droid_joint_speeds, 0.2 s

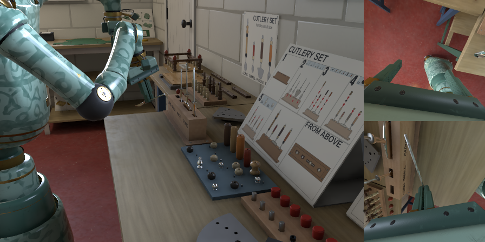R joints 49 7 -53 106 84 -141 2, 462 -5 88, 27 10 -96, -87 -41 -29, 2. L joints 134 69 -128 127 -112 96 -156, 387 317 190, 0 0 -100, 0 -100 0, 110. Torso joints 303. Base. Camera 295 -1134 402, 22 92 -33, 97 -24 -1

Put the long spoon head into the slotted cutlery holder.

[0.20, -0.08, -0.28, 0.01, -0.15, -0.23, -0.20, 1.00, 0.00, 0.00, 0.00, 0.00, 0.00, 0.00, 0.00, 0.00, 0.000, 0.000, 0.000, 0.00]
